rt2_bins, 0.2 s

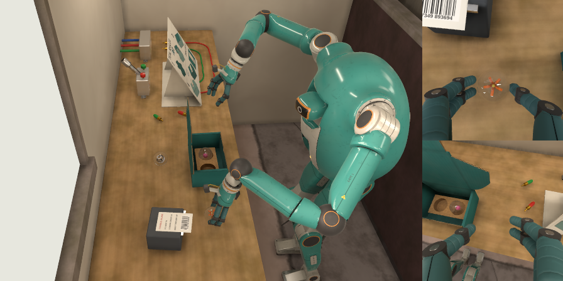R 468 -205 194, 48 12 -87, 25 -97 1, 58, tips 0 -38 145, 12 37 147, -12 37 147. L 520 263 33, 33 -3 -94, -10 -99 0, 56, tips 0 37 146, 12 -36 147, -12 -36 147. Base. Camera 642 1109 1129, -9 -74 -66, -99 10 2

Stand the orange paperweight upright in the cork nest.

0 128 128 128 128 128 128 137 128 128 128 128 128 128 128 128 128 128 128 128 128 128 128 157 128 128 128 128 130 128 128 130 128 128 128 128
